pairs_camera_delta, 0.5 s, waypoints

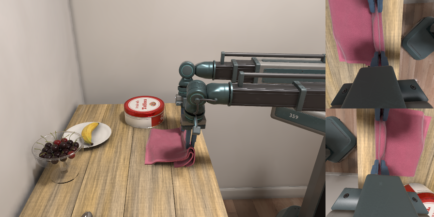R 91 79 1111, -2 97 26, -100 -1 -3, 7. L 101 136 1003, -3 77 63, 100 -4 9, 7. Camera 1499, 0 -89 -46

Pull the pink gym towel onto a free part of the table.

R: position x=+2 y=+8 z=+5 rotation rx=+0.1 ry=+0.2 rz=-0.3 grip=-1 | L: position x=+1 y=+9 z=+3 rotation rx=-0.1 ry=+0.4 rz=-0.7 grip=-2
